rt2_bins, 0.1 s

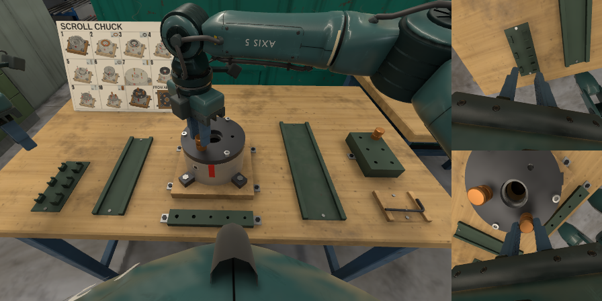R 436 69 1023, -1 0 -100, -68 -74 0, 24. L 409 444 1027, 1 0 -100, -49 -87 -1, 29. Base. Head 2 47. Camera 109 3 1330, 68 2 -73, 3 -100 0

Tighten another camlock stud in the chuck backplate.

0 128 128 128 128 127 82 226 128 128 128 128 128 128 188 128 128 128 128 128
